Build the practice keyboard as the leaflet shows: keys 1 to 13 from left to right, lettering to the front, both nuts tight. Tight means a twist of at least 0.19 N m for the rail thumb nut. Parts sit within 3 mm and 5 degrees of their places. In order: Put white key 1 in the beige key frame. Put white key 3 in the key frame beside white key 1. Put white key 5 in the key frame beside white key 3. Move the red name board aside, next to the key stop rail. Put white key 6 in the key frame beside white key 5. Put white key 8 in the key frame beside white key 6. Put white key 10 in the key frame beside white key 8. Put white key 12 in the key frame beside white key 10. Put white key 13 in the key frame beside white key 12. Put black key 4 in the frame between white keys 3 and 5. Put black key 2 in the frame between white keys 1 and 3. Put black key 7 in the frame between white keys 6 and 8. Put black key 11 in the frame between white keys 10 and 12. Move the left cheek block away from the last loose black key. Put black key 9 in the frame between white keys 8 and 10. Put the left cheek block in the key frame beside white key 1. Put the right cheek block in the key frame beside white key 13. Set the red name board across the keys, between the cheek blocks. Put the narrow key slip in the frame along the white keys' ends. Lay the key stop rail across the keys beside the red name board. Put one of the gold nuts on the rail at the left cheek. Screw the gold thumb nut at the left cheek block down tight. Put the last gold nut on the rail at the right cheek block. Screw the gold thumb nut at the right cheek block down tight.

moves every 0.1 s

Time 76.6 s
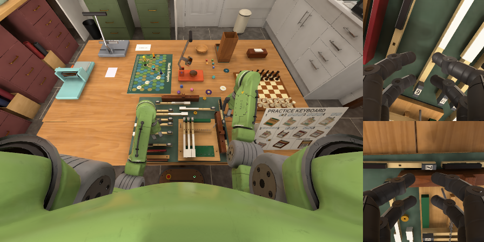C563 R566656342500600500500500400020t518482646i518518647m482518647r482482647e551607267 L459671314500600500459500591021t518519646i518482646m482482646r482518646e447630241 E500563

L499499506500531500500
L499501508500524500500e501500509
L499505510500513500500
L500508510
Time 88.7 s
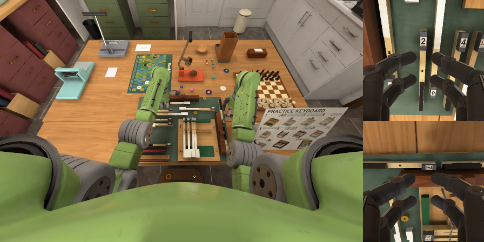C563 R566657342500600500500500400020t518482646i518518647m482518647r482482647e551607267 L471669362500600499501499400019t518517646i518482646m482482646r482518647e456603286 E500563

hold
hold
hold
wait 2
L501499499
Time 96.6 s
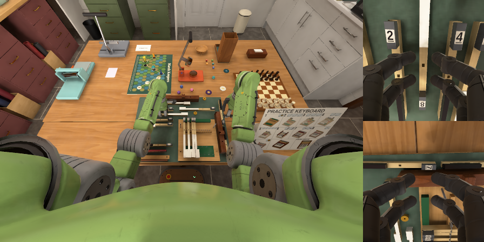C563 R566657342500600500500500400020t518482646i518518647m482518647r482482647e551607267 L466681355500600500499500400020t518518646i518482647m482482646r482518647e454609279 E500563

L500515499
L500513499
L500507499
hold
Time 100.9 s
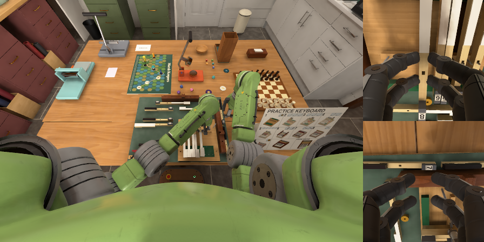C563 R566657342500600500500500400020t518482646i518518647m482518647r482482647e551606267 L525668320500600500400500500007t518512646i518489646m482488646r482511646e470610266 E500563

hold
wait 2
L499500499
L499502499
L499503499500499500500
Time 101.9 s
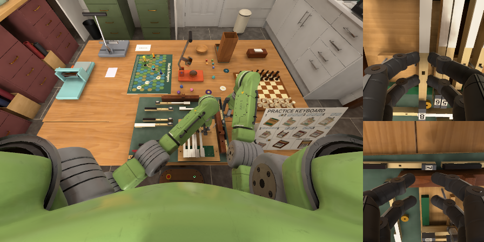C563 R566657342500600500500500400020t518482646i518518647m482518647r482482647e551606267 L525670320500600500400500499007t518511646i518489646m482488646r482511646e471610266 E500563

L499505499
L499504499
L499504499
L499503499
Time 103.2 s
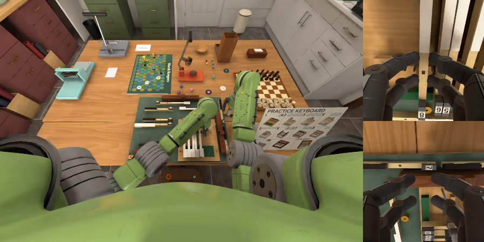C563 R566657342500600500500500400020t518482646i518518647m482518647r482482647e551606267 L525674320500600500400500499010t518513647i518487647m482487647r482513647e470612266 E500563

Lt500502500i500498500m500498499r500502499
L499500499i500498499
Lr500503500
Lt500501500i500498500m500498500
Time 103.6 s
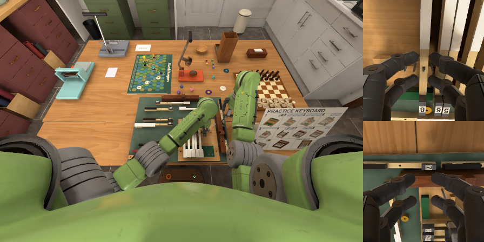C563 R566657342500600500500500400020t518482646i518518647m482518647r482482647e551606267 L525674320500600500400500499014t518515647i518485646m482485646r482515646e470612266 E500563

Lt500501500
hold
Li500499500
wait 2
L499493499
L499484499
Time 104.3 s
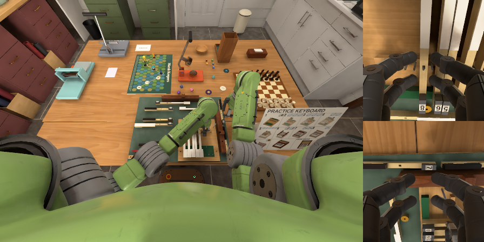C563 R566657342500600500500500400020t518482646i518518647m482518647r482482647e551606267 L525673320500600500400500499017t518516647i518484647m482484646r482516647e470612266 E500563

L494477504
L485473510
L477478517500492500500
L472490520500480500500t500501500m500499500r500501500
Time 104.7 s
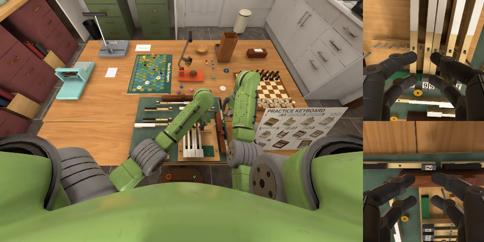C563 R566657342500600500500500400020t518482646i518518647m482518647r482482647e551606267 L520664325501600501400501495017t518516647i518483647m482484646r482516647e468608267 E500563

L467498524500473501500i500499500r500502500
L462500529500473501500
L459499532500474500500t500501500m500499500r500501500
L457500532500475500500
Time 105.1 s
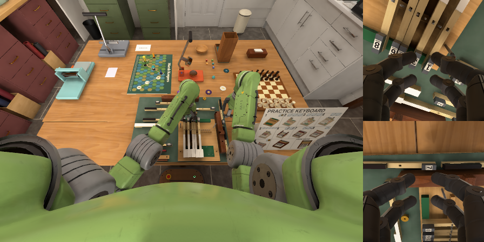C563 R566657342500600500500500400020t518482646i518518647m482518647r482482647e551606267 L505664336500600500409500458018t518517647i518483647m482483646r482518647e464606271 E500563

L457499532500475500500
L458500531501475500500
L458500531501475501500
L458500532501475501500
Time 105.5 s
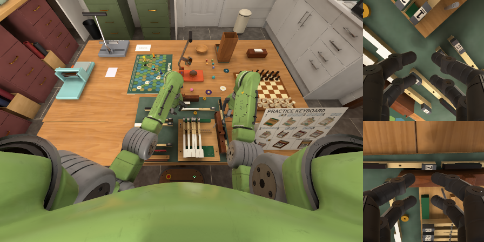C563 R566657342500600500500500400020t518482646i518518647m482518647r482482647e551606267 L485664352500600500434500425019t518518647i518483647m482482646r482518647e460605278 E500563

L458499532501475500500
L458499532501475500500
L458499532501475500500
L459499532501475500500
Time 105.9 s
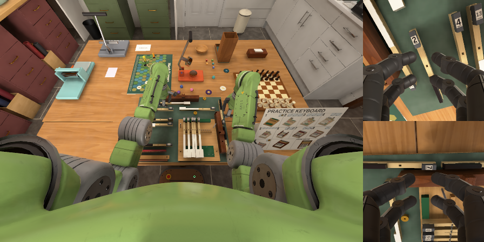C563 R566657342500600500500500400020t518482646i518518647m482518647r482482647e551606267 L468664366501600500465500406019t518518647i518483647m482482646r482518647e456601288 E500563

L461500529501475501500
L465499526501475501500
L472502521501480500500
L478507517501487500500
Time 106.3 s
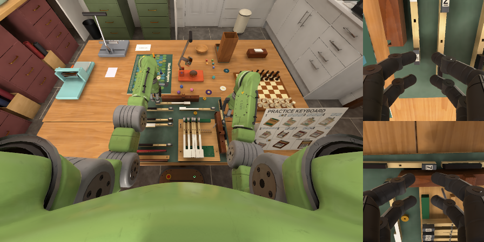C563 R566657341500600500500500400020t518482646i518518647m482518647r482482647e551606267 L454665376501600499497499400019t518518647i518483647m482482646r482518647e451597298 E500563

L485512511
L492514506
L498511501501500501500
L500505499
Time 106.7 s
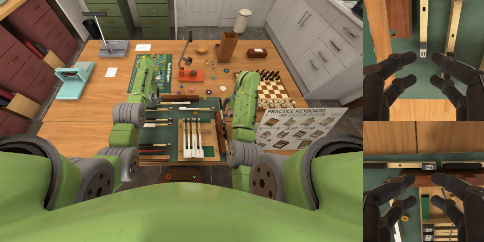C563 R566657341500600500500500400020t518482646i518518647m482518647r482482647e551606266 L451670379500600499500499400019t518518647i518483647m482482646r482518647e449598302 E500563

L501501499
hold
hold
L500505499
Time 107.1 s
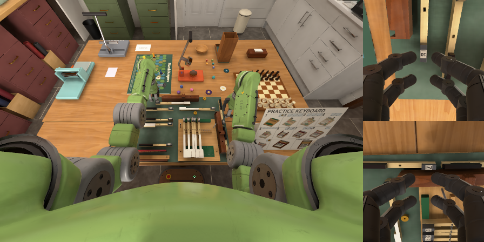C563 R566657341500600500500500400020t518482646i518518647m482518647r482482647e551606267 L451670379500600500500500400019t518518647i518483647m482482646r482518647e449598302 E500563

L500513499500499499500
L499518499
L499518499
L500516499
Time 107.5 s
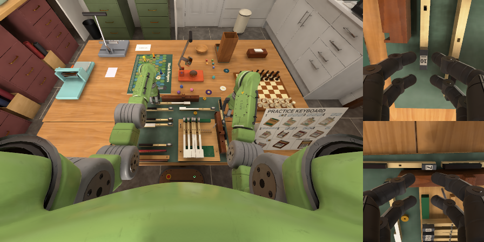C563 R566657341500600500500500400020t518482646i518518647m482518647r482482647e551606267 L451678379500600500501500400019t518518647i518483647m482482646r482518647e449600303 E500563

L500513499
L500509498
hold
hold
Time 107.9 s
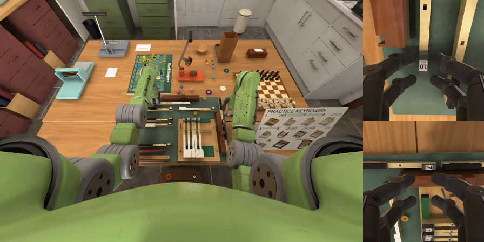C563 R566657341500600500500500400020t518482646i518518647m482518647r482482647e551606267 L451681379500600500501500400019t518518647i518483647m482482646r482518647e449602303 E500563

L500499499
Lt500495500i500505500m500504500r500495500
hold
Lt500495500i500505500m500504500r500495500
Lt500495500i500505500m500505500r500495500
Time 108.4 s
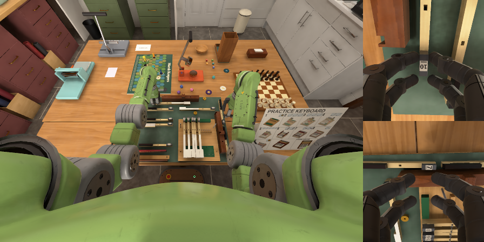C563 R566657341500600500500500400020t518482646i518518647m482518647r482482647e551606267 L451681379500600500501500400011t518513647i518487647m482486646r482513647e449602303 E500563

Lt500499500i500505500r500495500
Li500500499m500505500r500495500
Lt500501499i500500499m500505500r500495500
Lm500505500r500495500
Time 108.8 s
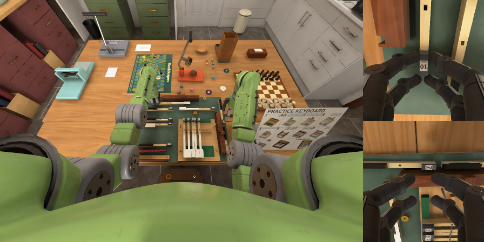C563 R566657342500600500500500400020t518482646i518518647m482518647r482482647e551606267 L451681379500600500501500400010t518513647i518487647m482490647r482509647e449602303 E500563

Lm500505500r500496500
Lt500494498i500508497m500507497r500493496
Lt500485494i500520491m500519490r500481489
Lt500478489i500531483m500529481r500470480
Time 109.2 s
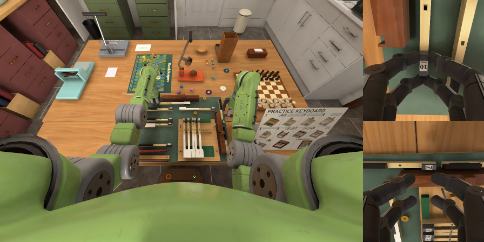C563 R566657341500600500500500400020t518482646i518518647m482518647r482482647e551606267 L451681379500600500501500400006t518511646i518489646m482494646r482505646e449602303 E500563

Lt500478488i500532481m500530480r500470480
Lt500478488i500532481r500470480
hold
hold
L500489499
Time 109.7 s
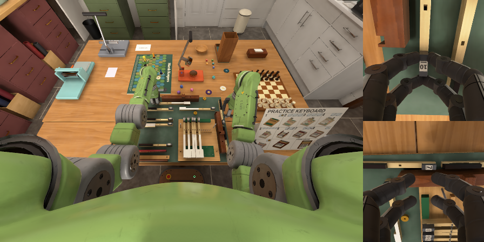C563 R566657341500600500500500400020t518482646i518518647m482518647r482482647e551606267 L451681379500600500501500400006t518511646i518489646m482495645r482504645e449602303 E500563

L500478499
Re500499502 L500466499e500494497
L499458498
L495452499
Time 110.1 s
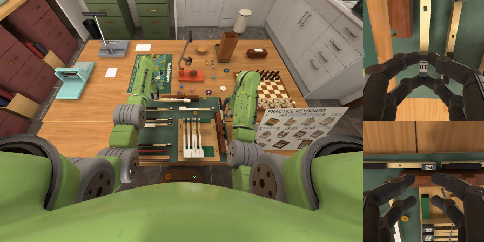C563 R566656341500600500500500400020t518482646i518518647m482518647r482482647e551606267 L451666379500600501500501400006t518511646i518489646m482495645r482504645e449599301 E500563

L489452499
L472467499
L457486500
L454508500499501500500
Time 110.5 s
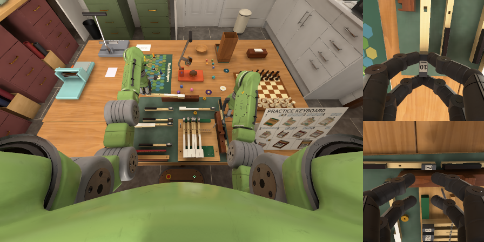C563 R566657342500600500500500400020t518482646i518518647m482518647r482482647e551606267 L438656379500600500500500400006t518511646i518489646m482495645r482504645e444593302 E500563

L461522500
L478534499
L493538499
L500536498
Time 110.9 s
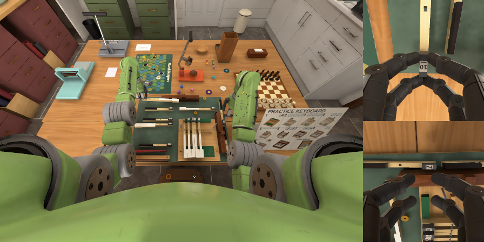C563 R567656341500600500500500400020t518482646i518518647m482518647r482482647e551606266 L430670379500600499500499400006t518511646i518489646m482495645r482504645e440598303 E500563

L501529499
L501521499
L501515499
L500511499
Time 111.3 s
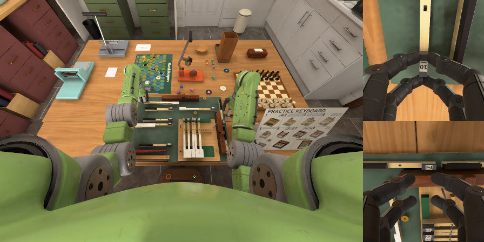C563 R566656341500600500500500400020t518482646i518518647m482518647r482482647e551606266 L430679379500600499500499400006t518511646i518489646m482495645r482504645e440602304 E500563

L500508499
L500504499
hold
L501499499
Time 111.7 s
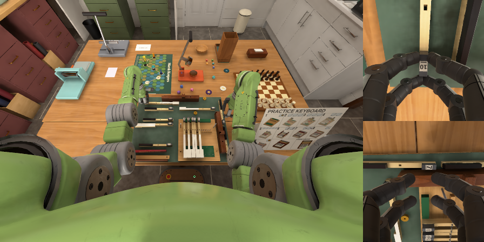C563 R566656341500600500500500400020t518482646i518518647m482518647r482482647e551606266 L430681379500600500500500400006t518511646i518489646m482495645r482504645e440602304 E500563

hold
L500499498
hold
Lt500489495i500517492m500516492r500484492
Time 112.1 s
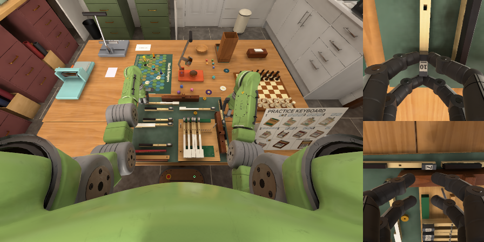C563 R566656341500600500500500400020t518482646i518518647m482518647r482482647e551606267 L430681379500600500500500400006t518511646i518489646m482495645r482504645e440603304 E500563

L500499499t499500500i500501500m500501500r500499500
Lt500501500i500499500m500499500r500501500
Lt500501500i500499500m500499500r500501500
Lt500501499i500498499m500499499r500501499
Lt500502499i500498499m500498499r500502499
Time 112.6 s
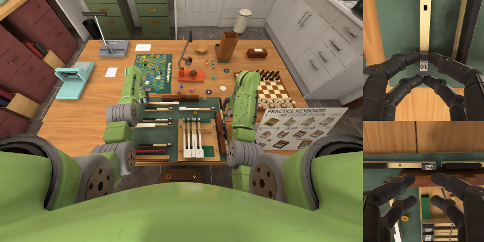C563 R566656341500600500500500400020t518482646i518518647m482518647r482482647e551606267 L430681379500600500500500400011t518513646i518487646m482492646r482507646e440603304 E500563

Lt500504499i500496499m500497499r500503499
Lt500503500i500498500r500503500
Lt500501501i500499501m500494501r500507501
Li500500501m500494501r500507501
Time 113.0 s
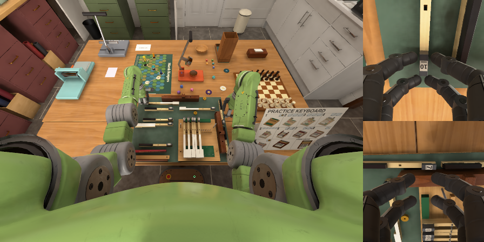C563 R566656341500600500500500400020t518482646i518518647m482518647r482482647e551606267 L430681379500600500500500400017t518517646i518484646m482489645r482510645e440603304 E500563

Li500500501
hold
Lm500498500
Lt500501500r500501500
hold
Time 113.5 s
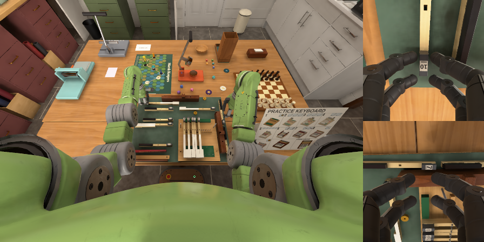C563 R566656341500600500500500400020t518482646i518518647m482518647r482482647e551606267 L430681379500600500500500400016t518516646i518484647m482484646r482516646e440603304 E500563

R500495499
R501486500
R505476503 L501495499
R511469508 L501487499
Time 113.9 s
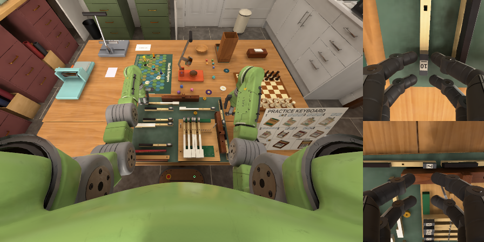C563 R568650343500600500500500400020t518482646i518518647m482518647r482482647e552603268 L430680379500600500500500400017t518517646i518484647m482483646r482516646e440602304 E500563

R517465513 L506481499
R523463518 L515478498
R526463520 L525481498t500501500i500498500m500498500r500502500
R527466521 L533488499e515499499
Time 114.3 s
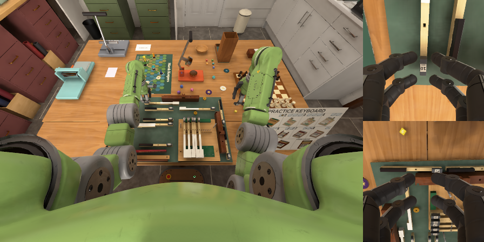C563 R577635351500600500500500400020t518482646i518518647m482518647r482482647e556593277 L438672379500600500500500400018t518517646i518483647m482483646r482517646e442600302 E500563

R526471519 L535495499
R523476516 L531500498
R518481512 L523503498
R514486508501500500500 L515506498
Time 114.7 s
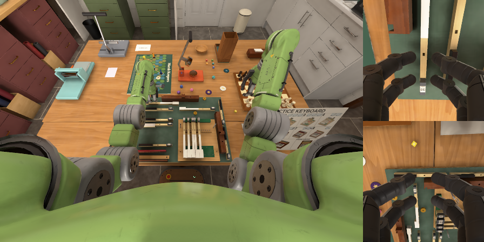C563 R586626357500600499500499400020t518482646i518518647m482518647r482482647e561584286 L449673379500600500500500400020t518518646i518482647m482482646r482518646e448601302 E500563

R509491505 L507506498
hold
L500500499
hold
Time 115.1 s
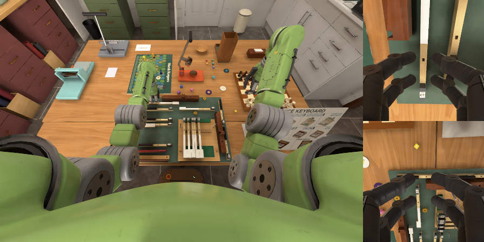C563 R588625358500600500500500400020t518482646i518518647m482518647r482482647e563583288 L450674379500600500500500400020t518518646i518482647m482482646r482518646e449601302 E500563

hold
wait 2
R499499498
R498499498
hold
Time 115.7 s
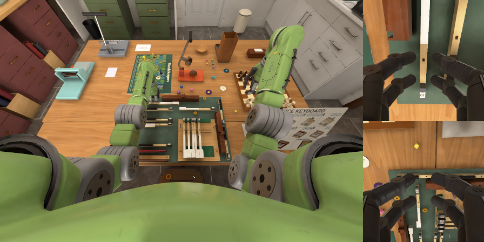C563 R588625358500600500500500400020t518482646i518518647m482518647r482482647e562583288 L450674379500600500500500400020t518518646i518482647m482482646r482518646e449601302 E500563

hold
hold
L500508499
L500517498
L499520498
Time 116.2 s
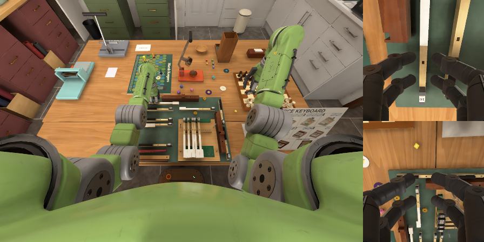C563 R588625358500600500500500400020t518482646i518518647m482518647r482482647e562583288 L451677379500600499500499400020t518518646i518482647m482481646r482518646e449602303 E500563

L499517499
L499515499
L500513499
L500507499
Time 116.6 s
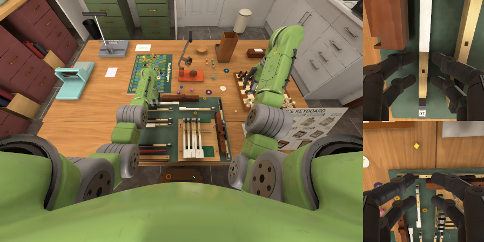C563 R588625358500600500500500400020t518482646i518518647m482518647r482482647e562583288 L450685379500600499500499400020t518518646i518482647m482481646r482518646e449604304 E500563

hold
hold
Lt500498500i500503500m500502500r500498500
Lt500496500i500505500m500504500r500496500
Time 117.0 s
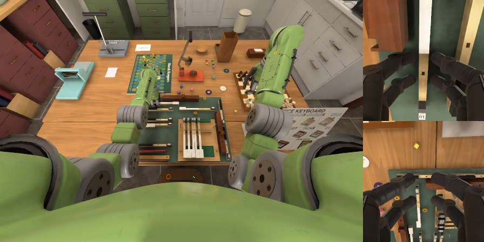C563 R588625358500600500500500400020t518482646i518518647m482518647r482482647e562583288 L450685379500600500500500400019t518518646i518482647m482482646r482518646e449605303 E500563

Lt500496500i500505500r500496500
Lt500496500i500506499m500504500r500496500
Lt500496500i500506499m500504500r500496500
Lt500496500i500501500m500504500r500496500
Lt500501500m500504500r500495500
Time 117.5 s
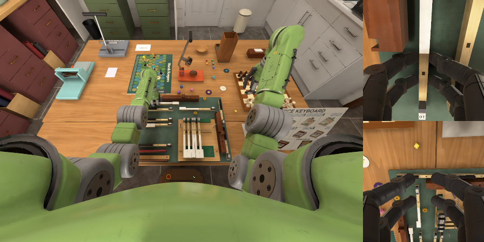C563 R588625358500600500500500400020t518482646i518518647m482518647r482482647e562583288 L450685379500600500500500400010t518513647i518487647m482487647r482513647e449605303 E500563

Lt500496498i500506497m500505498r500495498
Lt500490496i500517493m500514494r500487494
Lt500483493i500525488m500522489r500478489
Lt500483492i500525487m500523488r500477488
Li500524488
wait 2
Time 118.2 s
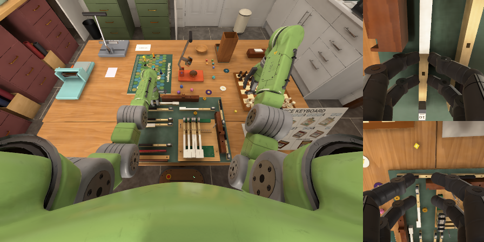C563 R588625358500600500500500400020t518482646i518518647m482518647r482482647e562583288 L450685379500600500500500400007t518511646i518489646m482488646r482511646e449605303 E500563

L499488499
L499477499
L500464499
L501457497
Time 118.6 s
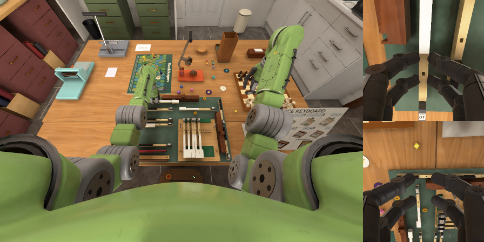C563 R588625358500600500500500400020t518482646i518518647m482518647r482482647e562583288 L450679379500600500500500400007t518511646i518489646m482488646r482511646e449602302 E500563

L509455492500502500500
L518462485500506500500
L528477478499515500500
L535491473499523500500
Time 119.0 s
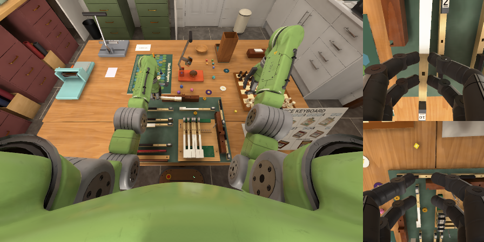C563 R588625358500600500500500400020t518482646i518518647m482518647r482482647e563583288 L457662374500600501489501401007t518511646i518489646m482488646r482511646e451599296 E500563

R500499499 L541499469499526500500
L544500468499525500500
L545500466499525500500e515509479
L545500466499526500500e514509479
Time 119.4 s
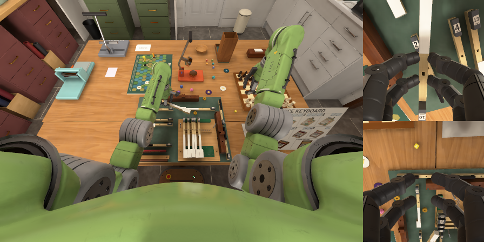C563 R588624358500600500500500400020t518482646i518518647m482518647r482482647e562583288 L475662361500600501455501411007t518511646i518489646m482488646r482511646e457602285 E500563

L545500466499526500500e514507481
L545500466499525500500e513505483
L545500466499525500500e513504484
L545500466499525500500e513503486
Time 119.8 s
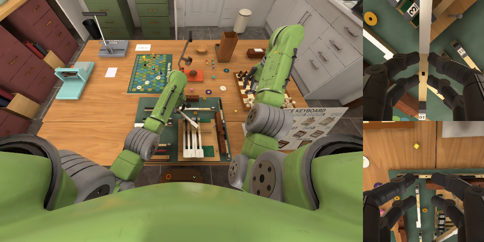C563 R588624359500600500500500400020t518482646i518518647m482518647r482482647e562583288 L494662348500600500426500433007t518511646i518489646m482488646r482511646e462605277 E500563

L545500466499525499500e513503487
L545500466499525499500e513502489
L544499466500525500500e514502490
Re500499501 L544499467500525500500e515502492
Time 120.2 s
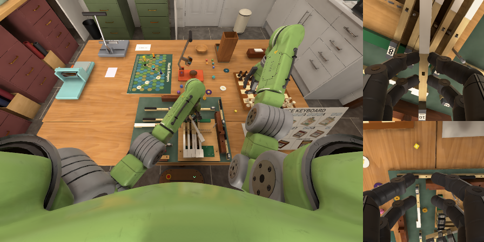C563 R588624359500600500500500400020t518482646i518518647m482518647r482482647e562583289 L511662336500600500408500460007t518511646i518489646m482488646r482511646e468606271 E500563

L541499469499525499500
L536499473499524499500
L528504477500518500500
L521508483500511500500
